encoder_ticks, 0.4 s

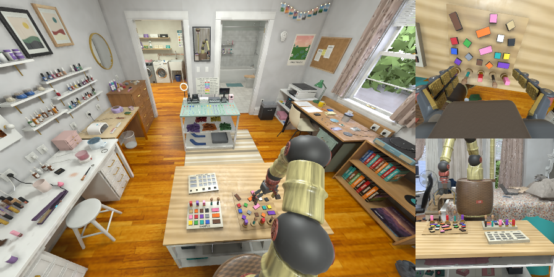R joints 38 26 31 97 -1 27 -39, 443 -330 175, -2 0 -100, 2 -100 0, 132. Torso joints 387. Base. Camera 60 165 1092, 76 -20 -61, -25 -97 0
2486,2342,2404,3147,2038,2356,1608,132,387,0,0,2048

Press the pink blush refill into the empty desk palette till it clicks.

2474,2421,2412,3084,2043,2328,1530,92,387,0,0,2048
